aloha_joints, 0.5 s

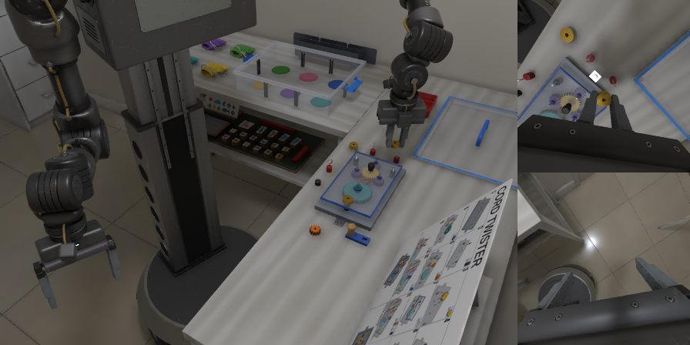R joints -12 -2 23 127 7 -99 -29, 334 -402 95, 23 -13 -97, -1 -99 13, 110. L joints 52 62 -81 103 -69 -22 88, 393 426 81, 0 0 -100, 62 78 0, 23. Torso joints 868. Base. Camera 953 -413 789, -63 44 -64, 60 80 -4
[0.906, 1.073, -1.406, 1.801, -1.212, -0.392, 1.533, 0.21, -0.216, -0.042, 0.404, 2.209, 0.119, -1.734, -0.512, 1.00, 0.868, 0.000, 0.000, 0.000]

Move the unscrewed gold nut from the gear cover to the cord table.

[0.862, 1.191, -1.480, 1.817, -1.056, -0.375, 0.315, 0.00, -0.215, -0.044, 0.406, 2.210, 0.121, -1.734, -0.517, 1.00, 0.868, 0.000, 0.000, 0.000]
